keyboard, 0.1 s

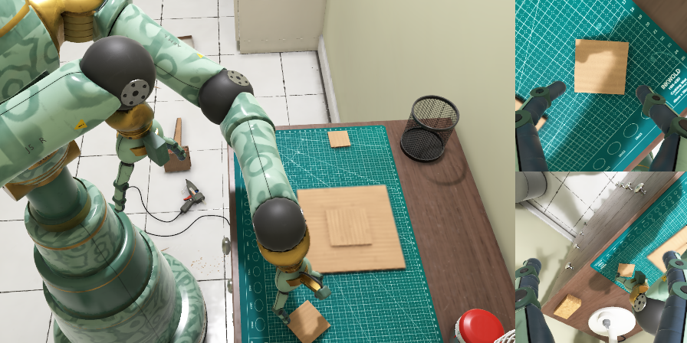R -129 497 339, 0 100 0, 66 0 75, 83, tips 0 -50 96, 0 49 97. L 62 715 263, 22 94 -26, -77 0 -64, 50, tips 0 31 97, 0 -30 97. Camera 763, 0 82 58, 100 0 0

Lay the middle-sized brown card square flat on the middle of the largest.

L> d2 f9 s3
